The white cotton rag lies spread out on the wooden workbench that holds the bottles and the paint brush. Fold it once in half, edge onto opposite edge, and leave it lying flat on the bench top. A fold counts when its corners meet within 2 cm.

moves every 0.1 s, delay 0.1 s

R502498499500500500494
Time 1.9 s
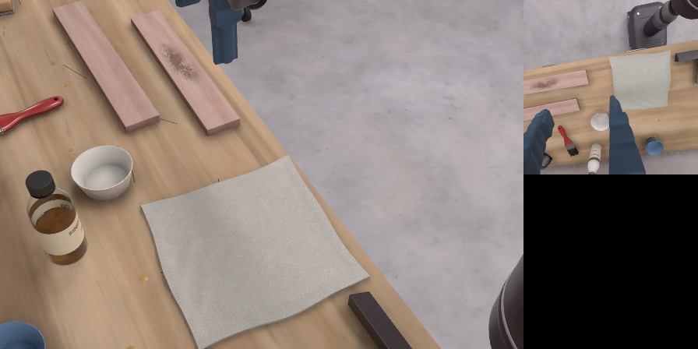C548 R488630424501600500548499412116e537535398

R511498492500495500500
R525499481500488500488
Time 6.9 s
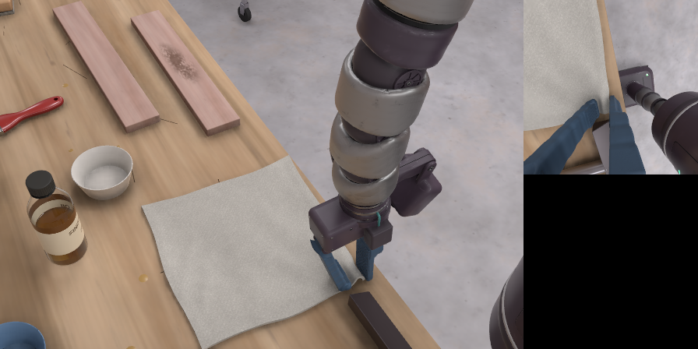C548 R541694373514599506589485542025e540557371

R494501496505500493500
R496501496504500493494e484508483
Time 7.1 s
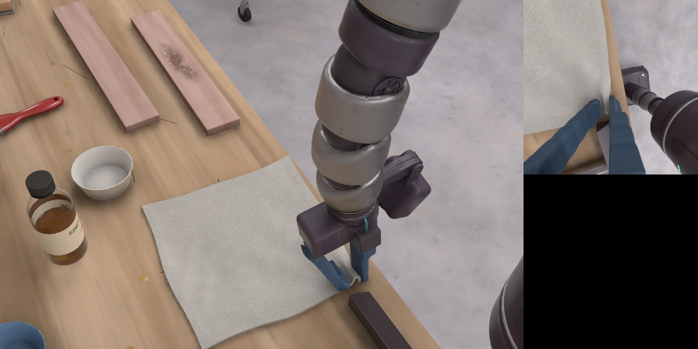C548 R539694373519598509588479542019e537558370

R495501496
R493501496501500500495
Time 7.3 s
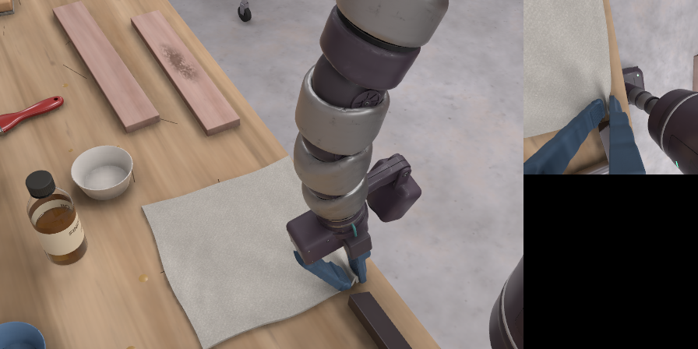C548 R539694372525596511587473541014e534560367

R492501495
R493501495500500501493
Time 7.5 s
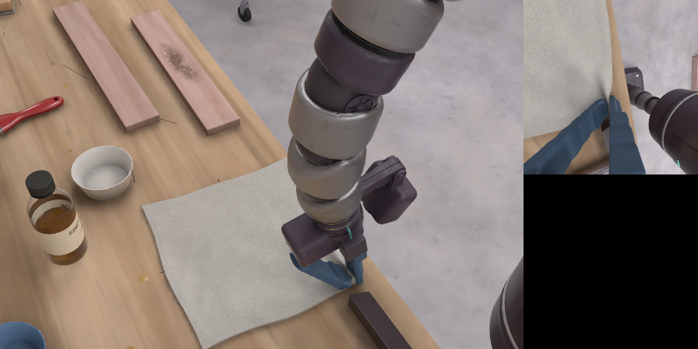C548 R537694372525596512587473541007e532560365

R495501496500500501500
hold
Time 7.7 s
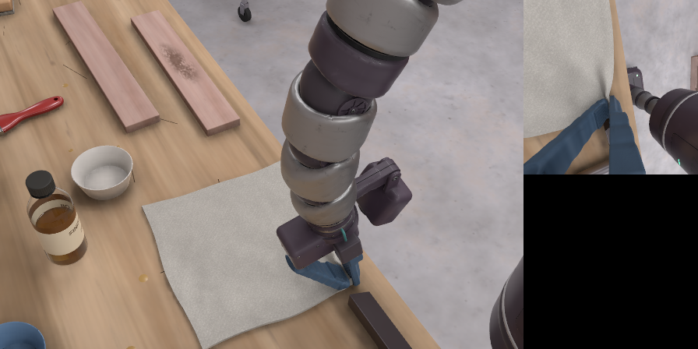C548 R536694371526596512587472541004e531561365

hold
R499501498
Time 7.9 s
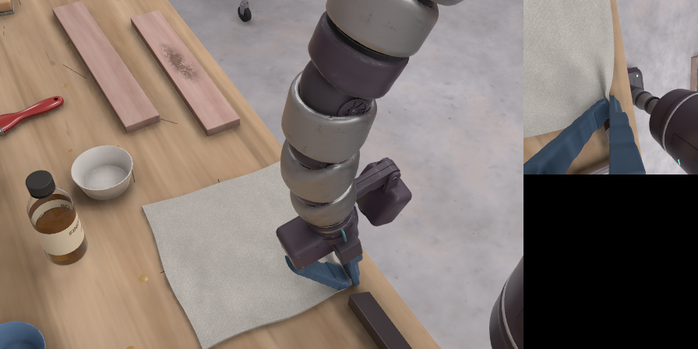C548 R536694371525596512587472542003e531561365

hold
hold
R490485493499501503500
